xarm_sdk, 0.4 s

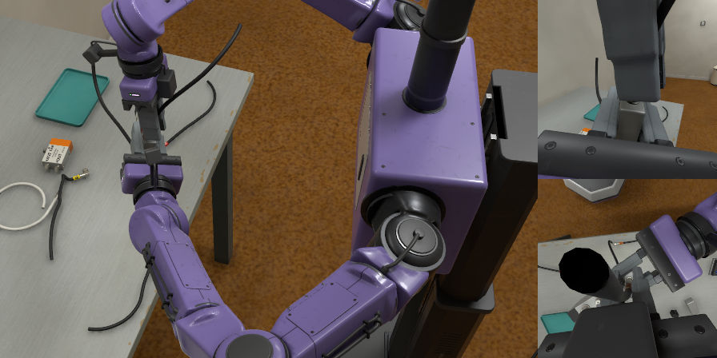R 480 31 1153, -9 10 -99, 8 99 10, 16. L 505 4 1109, 31 -95 0, -92 -30 -26, 24. Camera 231 833 2049, 4 -63 -78, -99 -11 4
right.set_servo_cartesian([480.4, 30.6, 1153.0, 174.4, -5.5, 175.9])
right.set_gripper_position(142)
left.set_servo_cartesian([505.3, 3.5, 1109.4, -89.2, -74.9, -162.7])
left.set_gripper_position(217)

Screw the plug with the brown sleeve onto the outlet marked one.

right.set_servo_cartesian([480.6, 29.9, 1152.7, 180.2, -4.7, 195.6])
left.set_servo_cartesian([504.9, 3.6, 1110.1, -89.1, -75.0, -162.7])
left.set_gripper_position(4)
